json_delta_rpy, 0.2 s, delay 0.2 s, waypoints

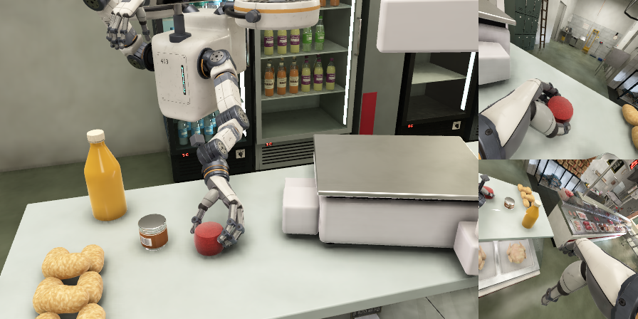R 320 55 350, 0 0 -100, 100 0 0, 96, tips 15 -12 123, 21 106 124, 4 106 125, -13 107 122, -28 104 102. L 661 546 42, 83 0 -55, -1 -100 -1, 58, tips 15 -11 124, 21 -83 125, 4 -86 125, -12 -83 122, -28 -82 109. Camera 1287 1037 603, -75 -49 -44, -53 85 -4

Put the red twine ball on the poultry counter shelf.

{"right": {"position": {"x": 0.0, "y": 0.1, "z": 0.0}}, "left": {"position": {"x": -4.2, "y": 8.6, "z": 26.1}, "rotation": {"roll": 0.1, "pitch": 0.0, "yaw": 0.1}, "grip": 0.41, "thumb": {"thumb_x": 0.0, "thumb_y": -21.0, "thumb_z": -3.0}, "index": {"index_x": -1.0, "index_y": 13.1, "index_z": -0.9}, "middle": {"middle_x": -0.1, "middle_y": 8.1, "middle_z": -0.9}, "ring": {"ring_x": 0.2, "ring_y": 3.0, "ring_z": -0.1}, "little": {"little_x": 0.0, "little_y": 1.0, "little_z": 0.0}}}
